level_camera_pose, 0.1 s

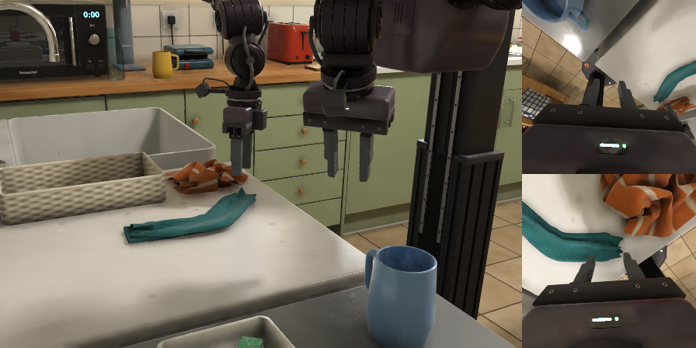R -34 336 1042, -2 100 -7, 25 8 96, 53. L 127 238 731, 10 96 24, -92 0 40, 34. Base. Camera 1258, 1 32 95, 100 -2 0
R492584510498600493525508596053 L532560433510596524408500540034 B500500500

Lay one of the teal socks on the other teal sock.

R492588511498600493527507596053
